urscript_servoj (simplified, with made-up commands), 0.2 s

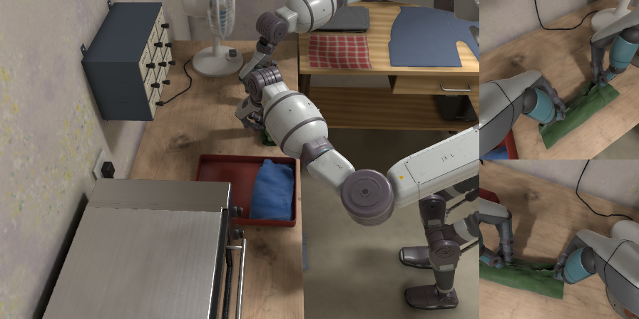R joints 98 51 -78 93 75 -67 53, 774 -227 861, -34 28 -90, 92 -7 -38, 0, tips 20 50 154, 27 65 155, 6 60 154. L joints 91 21 -68 87 62 -80 57, 760 -85 865, -41 -21 -89, -91 15 39, 0, tips 22 -49 154, 32 -65 156, 7 -61 154. Torso joints 435. Base. Camera 700 984 1855, 9 -67 -74, -100 -9 -4
right: servoj([1.7066, 0.8931, -1.3686, 1.6203, 1.3047, -1.1748, 0.9210])
right: rq_move(255)
right: set_thumb([0.020, 0.050, 0.154])
right: set_index([0.027, 0.065, 0.155])
right: set_middle([0.006, 0.060, 0.154])
left: servoj([1.5879, 0.3741, -1.1813, 1.5116, 1.0768, -1.3901, 0.9910])
left: rq_move(255)
left: set_thumb([0.022, -0.049, 0.154])
left: set_index([0.032, -0.065, 0.156])
left: set_middle([0.007, -0.061, 0.154])
set_torso([0.435])
set_base([0.000, 0.000, 0.0000])

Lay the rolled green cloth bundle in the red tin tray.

right: rq_move(254)
right: set_thumb([0.024, 0.074, 0.144])
right: set_index([0.028, 0.046, 0.148])
right: set_middle([0.007, 0.054, 0.151])
left: servoj([1.5895, 0.3767, -1.1795, 1.5187, 1.0783, -1.3949, 0.9944])
left: set_thumb([0.024, -0.074, 0.145])
left: set_index([0.029, -0.046, 0.148])
left: set_middle([0.006, -0.056, 0.151])
